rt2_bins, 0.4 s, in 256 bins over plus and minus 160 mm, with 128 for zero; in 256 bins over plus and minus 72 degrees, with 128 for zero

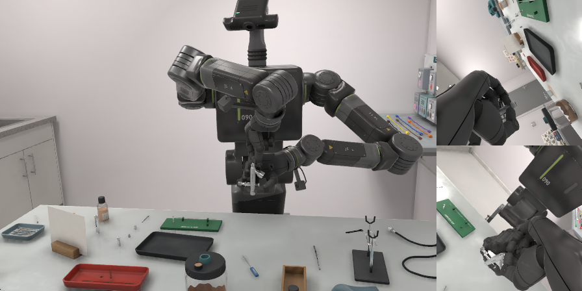R 436 -32 222, -8 -4 -100, -98 -17 9, 0, tips 17 38 107, 19 55 109, 6 43 74, -10 40 66, -21 39 59. L 446 -42 152, 91 -33 -24, 34 94 0, 0, tips 19 -36 106, 19 -55 108, 7 -45 62, -10 -43 56, -22 -42 51. Base. Camera 1378 -68 502, -97 -5 -24, -4 100 -4

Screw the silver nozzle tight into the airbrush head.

0 128 127 128 128 128 120 255 128 130 128 128 127 128 128 128 128 128 128 128 128 128 128 128 127 128 128 128 128 255 128 128 128 128 128 128 128 128 128 128 128 128 128 128 128 128 128 128
